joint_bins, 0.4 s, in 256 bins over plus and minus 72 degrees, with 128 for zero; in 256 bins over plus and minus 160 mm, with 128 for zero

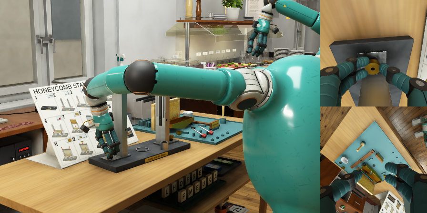R joints 128 93 -80 100 -63 97 62, 428 -320 366, 26 15 -95, -90 40 -18, 38, tips 0 -28 145, 12 27 147, -12 27 147. L joints 61 98 -60 93 -67 73 7, 421 466 52, 3 -23 -97, 100 0 3, 16, tips 0 18 144, 12 -15 144, -12 -17 145. Torso joints 470. Base. Camera -744 1210 480, 75 -63 -19, -64 -77 0

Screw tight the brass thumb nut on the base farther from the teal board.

129 128 129 128 128 129 128 78 128 128 128 128 128 128 128 128 128 130 129 127 129 128 128 71 42 128 142 133 128 118 130 128 116 131 127 128 128 128
